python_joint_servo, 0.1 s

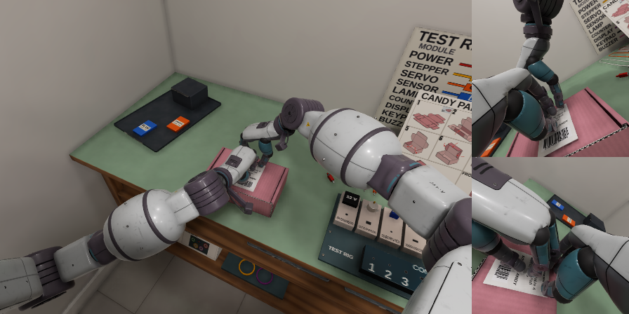R joints 98 31 -90 80 -79 49 144, 783 1 896, 0 0 -100, 23 97 0, 26, tips 21 35 153, 30 81 155, 6 81 154. L joints 42 18 -42 114 -19 -68 48, 725 1 900, 50 -2 -87, -87 2 -50, 5, tips 22 -47 152, 30 -72 155, 6 -73 154. Torso joints 490. Base. Camera 181 -178 1558, 64 26 -72, 39 -92 1
right.servo_j([1.709, 0.538, -1.578, 1.394, -1.381, 0.853, 2.509])
right.gripper.move(0.026)
right.move_thumb(0.021, 0.035, 0.153)
right.move_index(0.030, 0.081, 0.155)
right.move_middle(0.006, 0.081, 0.154)
left.servo_j([0.736, 0.317, -0.725, 1.992, -0.328, -1.187, 0.837])
left.gripper.move(0.005)
left.move_thumb(0.022, -0.047, 0.152)
left.move_index(0.030, -0.072, 0.155)
left.move_middle(0.006, -0.073, 0.154)
torso.move(0.490)
base.move(0.000, 0.000, 0.000)

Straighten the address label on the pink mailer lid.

right.servo_j([1.704, 0.534, -1.581, 1.388, -1.384, 0.850, 2.504])
right.gripper.move(0.029)
right.move_thumb(0.021, 0.034, 0.153)
right.move_index(0.030, 0.085, 0.156)
right.move_middle(0.006, 0.082, 0.154)
left.servo_j([0.737, 0.318, -0.723, 1.986, -0.327, -1.183, 0.837])
left.gripper.move(0.010)
left.move_thumb(0.022, -0.042, 0.154)
